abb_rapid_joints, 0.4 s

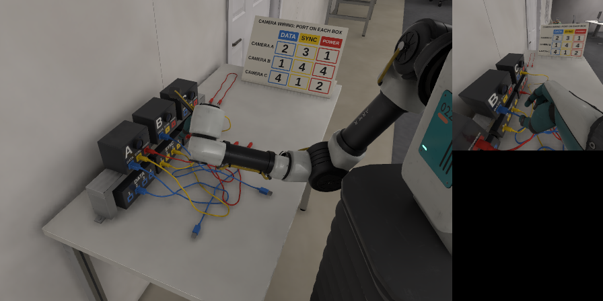R joints 14 12 94 -39 -91 122, 490 -449 165, 56 -30 -78, -45 -89 2, 10, tips 15 29 124, 15 64 125, 7 44 74, -10 41 66, -21 39 59. Torso joints 452. Base. Camera 398 350 722, -3 -79 -62, -100 3 1
MoveAbsJ [14.4,11.8,93.9,-39.2,-91.4,121.7], vmax, fine, tool0;
g_MoveTo 10.0;
Set_thumb [14.9,28.9,124.4];
Set_index [15.2,64.4,125.2];
Set_middle [6.5,43.5,74.0];
Set_ring [-9.6,40.5,65.8];
Set_little [-21.5,39.5,59.3];
Set_torso [451.9];
Set_base [0.0,0.0,0.0];

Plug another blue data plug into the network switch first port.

MoveAbsJ [9.8,12.6,99.8,-35.6,-87.8,115.8], vmax, fine, tool0;
g_MoveTo 11.5;
Set_thumb [15.3,28.6,124.6];
Set_index [14.7,64.8,125.2];
Set_middle [6.5,43.6,73.6];
Set_ring [-9.6,40.5,65.3];
Set_little [-21.3,39.5,59.3];
